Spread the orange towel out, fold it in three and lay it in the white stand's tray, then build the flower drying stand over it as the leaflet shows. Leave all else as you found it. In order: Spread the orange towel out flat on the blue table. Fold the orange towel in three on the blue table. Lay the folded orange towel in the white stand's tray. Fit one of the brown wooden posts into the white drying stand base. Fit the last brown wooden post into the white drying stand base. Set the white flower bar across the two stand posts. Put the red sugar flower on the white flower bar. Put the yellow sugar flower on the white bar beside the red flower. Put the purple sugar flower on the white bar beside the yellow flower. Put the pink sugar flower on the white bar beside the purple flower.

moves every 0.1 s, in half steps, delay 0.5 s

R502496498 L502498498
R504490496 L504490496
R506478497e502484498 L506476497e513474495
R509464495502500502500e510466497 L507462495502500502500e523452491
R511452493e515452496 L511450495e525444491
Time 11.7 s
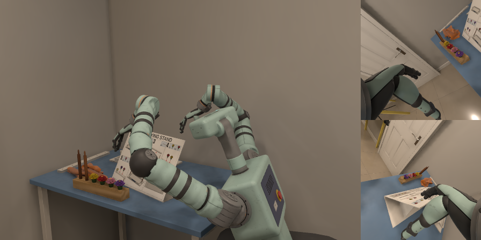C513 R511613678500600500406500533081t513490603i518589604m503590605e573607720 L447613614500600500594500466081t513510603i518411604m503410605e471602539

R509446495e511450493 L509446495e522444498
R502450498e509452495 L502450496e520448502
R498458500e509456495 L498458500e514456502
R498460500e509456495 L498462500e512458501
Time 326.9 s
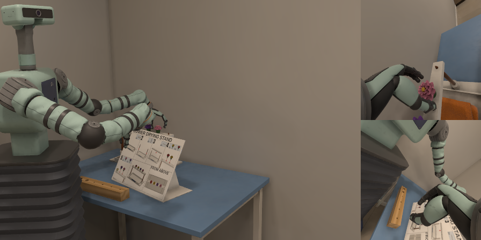C513 R437616646481596519445473579015t513520604i513559605m506536562e425584557 L465629797502600499402502478058t513497604i520426606m506426605e381595752

L448444428
L449446432
L453450436
L463460452
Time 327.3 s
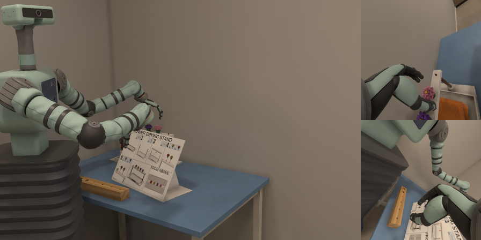C513 R437616646481596519445473579015t513520604i513559605m506536562e425584557 L456615786502600500402502478058t513497605i520426606m506426605e370598754

L476474467
L488486483e498498500
hold
hold
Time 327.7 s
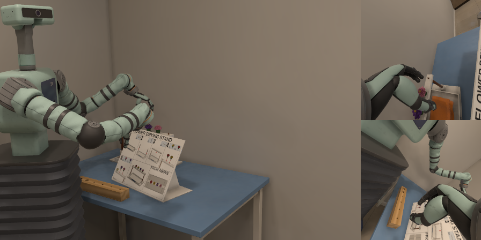C513 R437616646481596519445473579015t513520604i513559605m506536562e425584557 L446604771503600500403503478058t513497605i520426606m506426605e360598756

hold
hold
hold
hold
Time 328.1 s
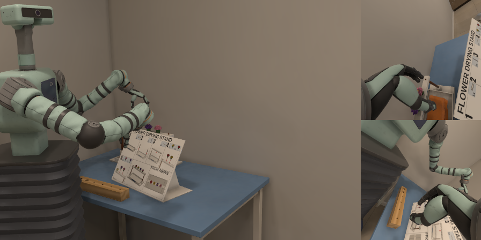C513 R437616646481596519445473579015t513520604i513559605m506536562e425583557 L443601767502600499402502478058t513497605i520426606m506426605e358598757

hold
hold
hold
hold
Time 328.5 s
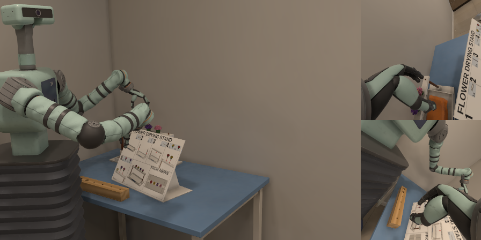C513 R437616646481596519445473579015t513520604i513559605m506536562e425583557 L443601767502600499402502478058t513497605i520426606m506426605e358598757

hold
hold
hold
hold
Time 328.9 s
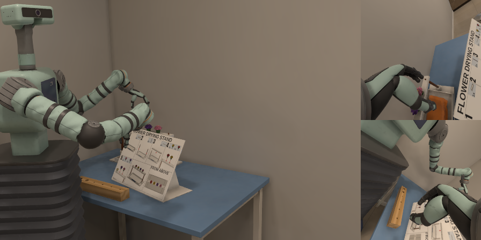C513 R437616646481596519445473579015t513520604i513559605m506536562e425583557 L443601767502600499402502478058t513497605i520426606m506426605e358598757

done
